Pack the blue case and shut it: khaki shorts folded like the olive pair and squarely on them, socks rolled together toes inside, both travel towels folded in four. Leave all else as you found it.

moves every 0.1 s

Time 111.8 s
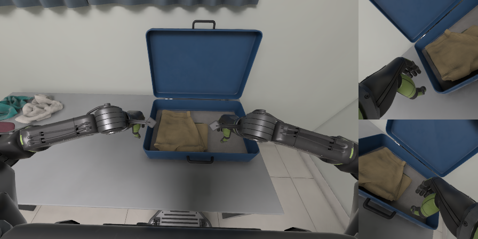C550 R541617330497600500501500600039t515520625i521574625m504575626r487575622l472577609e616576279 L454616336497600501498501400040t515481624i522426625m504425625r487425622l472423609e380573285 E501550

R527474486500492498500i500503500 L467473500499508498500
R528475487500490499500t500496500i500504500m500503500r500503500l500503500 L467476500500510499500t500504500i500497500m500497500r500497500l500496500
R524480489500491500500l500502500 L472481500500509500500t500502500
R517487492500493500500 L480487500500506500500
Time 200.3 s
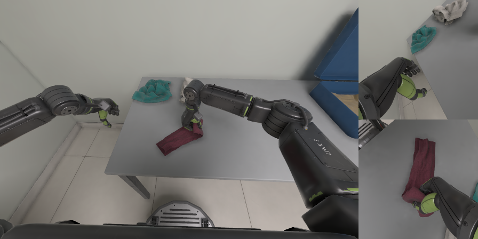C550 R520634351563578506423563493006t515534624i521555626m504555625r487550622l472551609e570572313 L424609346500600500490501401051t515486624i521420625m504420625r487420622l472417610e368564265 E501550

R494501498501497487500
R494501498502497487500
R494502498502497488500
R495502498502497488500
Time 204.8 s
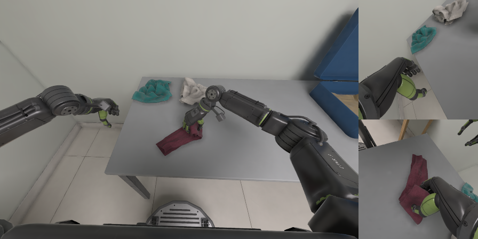C550 R517638351516599504404517478029t515525624i521569625m504569625r487569622l472571609e584582305 L424609346500600501490501401051t515486624i521420625m504420625r487420622l472417610e368564265 E501550

R498499498499500504500t500495500i500505500m500505500r500505500l500505500
R499499498499501504500
R499498499499500504500t500496500i500505500m500504500r500504500l501505500
R500497499499500503500t500497500i500503500
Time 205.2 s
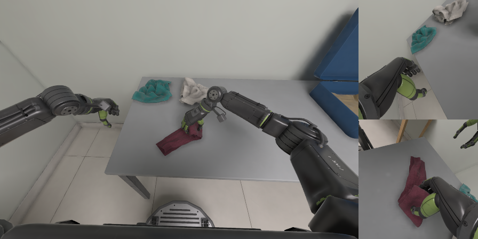C550 R515638351510600502403510478040t515519624i521575625m504575625r487575622l472577609e584584304 L424609346500600501490501401051t515486624i521420625m504420625r487420622l472417610e368564266 E501550

R501496499500500502500t500496500i500504500m500504500r500504500l500504500
R501494499500500502500
R501492499t500496500i500504500m500504500r500504500l500503500
R501491499500500502500
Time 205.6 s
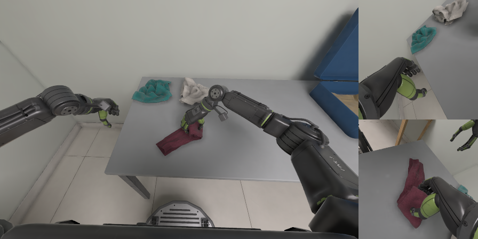C550 R515636351507600502403507478049t515515624i521579625m504579625r487579622l472581609e585584304 L424609346500600501490501401051t515486624i521420625m504420625r487420622l472417610e368564265 E501550

R502490499500500502500t500496500i500503500m500503500r500504500l500503500
R502489499499500502500
R502487500499500502500t500497500i500502500m500502500l500503500e503493502
R502486500500500502500
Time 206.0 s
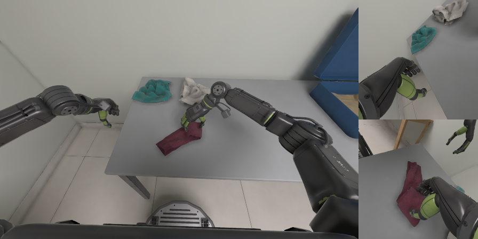C550 R516632351504600501403504478056t515511624i521582625m504582625r487583622l472585609e587582304 L424609346500600501490501401051t515486624i521420625m504420625r487420622l472417610e368564265 E501550

R503484499500500502500i500502500m500502500r500502500
R504482499499500502500
R504483500499500502500t500499500l500501500
R503486500m500501500
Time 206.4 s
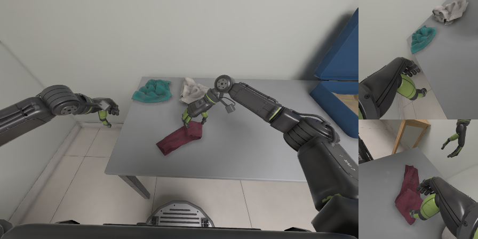C550 R517625351501600500402501478058t515510624i521584625m504584625r487585622l472587609e588579304 L424609346500600501490501401051t515486624i521420625m504420625r487420622l472417610e368564266 E501550

R503490499500500501500
R502494499
hold
hold
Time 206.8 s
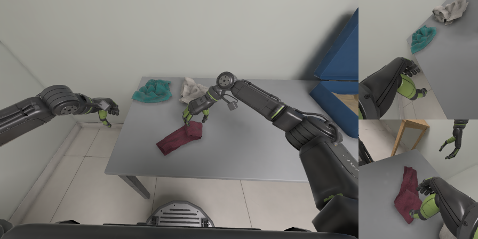C550 R517622351500600500402500478059t515510624i521584625m504584625r487585622l472587609e589578304 L424609346500600501490501401051t515486624i521420625m504420625r487420622l472417610e368564265 E501550

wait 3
Lt504498501i500496500m500499500
Lt530483499i501480498m500488502r500495500
Lt550460486i503461491m500462499r499483500l497492497
Lt547441468i505448476m500443487r497461494l493479492
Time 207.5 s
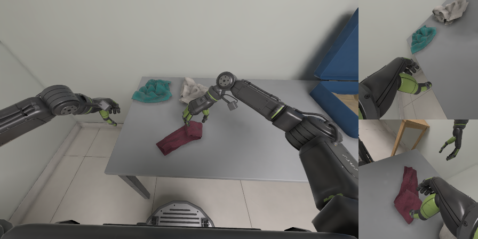C550 R517622351500600500402500478059t515510624i521584625m504584625r487585622l472587609e589578304 L424609346500600501490501401054t547469623i522398623m504402628r487412622l472415609e368564266 E501550

Lt517434456i504460476m501447477r496448480l490470484
Lt489447462i503480484m501468479r497458477l492473482
Lt486472479i501493492
Lt493490492m500495495r499492492l498493493
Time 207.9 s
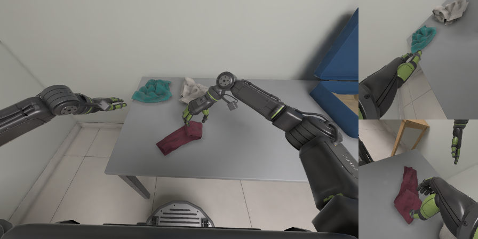C550 R517622351500600500402500478059t515510624i521584625m504584625r487585622l472587609e589578304 L424609346500600501490501401031t561400575i526359599m504349604r483358600l461381590e368564265 E501550

Lt495496498l499496495
R504498499500501500500i500501500 L503500499501502500500t495498500i500499499
R510495499500503500500 L508501499502504499500
R517492498500505500500t500498500i500501500m500501500r500501500l500501500 L515504499504508498500
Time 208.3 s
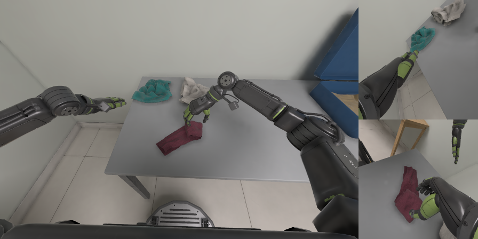C550 R519622351500600500402500480060t515510624i521584625m504584625r487585622l472587609e591578303 L426609346501600502487502401029t556396574i527357597m504347602r482355597l460378585e368564265 E501550

R523489497500507500500 L521506500507512497500
R527487497500508500500i500502500m500502500r500502500l500501500 L525508500508514496500
R527487497500508500500 L526508499508514496500
R526488497500508500500t501498500m500502500r500502500l501501500 L527508499508514496500
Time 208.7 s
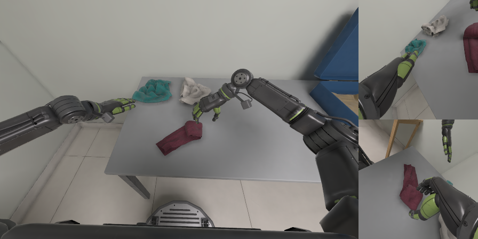C550 R528617351500600500401500490063t514508624i522586625m504586625r487586622l472589609e599576298 L434612346506599510471512405029t555396574i527357597m504347602r482355597l460377585e368566265 E501550

R526488497500508500500e521491485 L527508500508514496500
R526489496500509500500t500498500i499501500l500501500 L527508500508514496500
R525489496500509500500m500501500 L527508500508514496500
R524490497500508500500t500499500i500502500m500502500r501502500l500501500 L528509499508514496500e505508508
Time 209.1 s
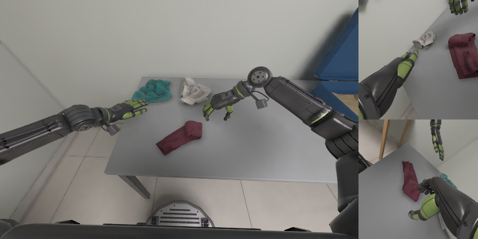C550 R540612349500600500400500504066t515506624i521587625m504587625r487588622l472590609e608573292 L447616347516597521450526417029t555396574i527357597m504347602r482355597l460377585e370571267 E501550

R523491497500508501500t500499500 L528508500508514496500
R523492497500509500500t500498500i500502500l500502499 L528508500508514496500
R523493497500509500500 L529509499507514496500
R523493497500508500500t500499500 L531509500506514497500
